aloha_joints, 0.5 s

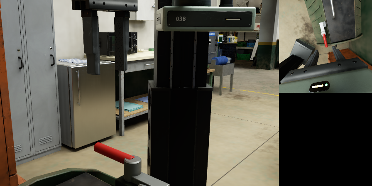R joints 25 206 0 -90 -69, 709 -301 1127, -1 0 -100, 70 -71 -1, 55. Torso joints 883. Camera 1229 -270 1194, -97 5 -22, 5 100 0
[0.429, 0.206, 0.002, -1.577, -1.207, 0.50, 0.883]

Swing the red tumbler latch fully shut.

[0.429, 0.206, 0.002, -1.577, -1.206, 0.50, 0.826]
